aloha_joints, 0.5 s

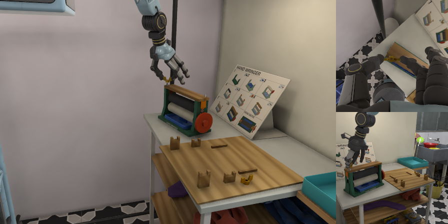R joints -65 64 -15 88 28 9 78, 568 660 222, 31 24 -92, 71 -70 6, 41, tips 0 -33 176, 30 94 177, 0 31 178, -30 94 176. Torso joints 866. Camera 203 -541 471, 28 90 -33, 96 -29 3
[-1.128, 1.112, -0.253, 1.534, 0.483, 0.151, 1.353, 0.27, 0.000, -0.033, 0.176, 0.030, 0.094, 0.177, 0.000, 0.031, 0.178, -0.030, 0.094, 0.176, 0.866]

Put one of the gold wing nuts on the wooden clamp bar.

[-1.125, 1.139, -0.250, 1.506, 0.481, 0.152, 1.356, 0.17, 0.000, -0.024, 0.173, 0.030, 0.095, 0.176, 0.000, 0.016, 0.174, -0.030, 0.094, 0.176, 0.864]
